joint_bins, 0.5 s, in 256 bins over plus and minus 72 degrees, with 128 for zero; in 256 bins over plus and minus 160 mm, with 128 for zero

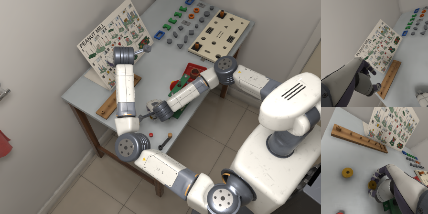R joints 76 8 -103 79 41 -81 107, 598 8 16, 0 0 -100, 92 -40 -1, 23, tips 15 28 124, 23 67 125, 6 65 125, -10 40 61, -21 39 55. L joints 82 11 -54 62 51 -81 21, 728 43 303, 0 1 -100, -94 33 0, 15, tips 15 -25 125, 15 -68 125, 6 -43 74, -10 -40 66, -21 -40 59. Torso joints 740. Base. Camera 45 480 1268, 38 -36 -85, -71 -70 -2

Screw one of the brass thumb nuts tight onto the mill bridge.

131 131 129 134 129 129 122 22 127 124 130 128 131 129 128 130 129 128 129 126 127 129 125 128 128 128 128 128 128 128 41 128 128 128 128 128 128 128 128 128 128 128 128 128 128 128 128 128 128 128
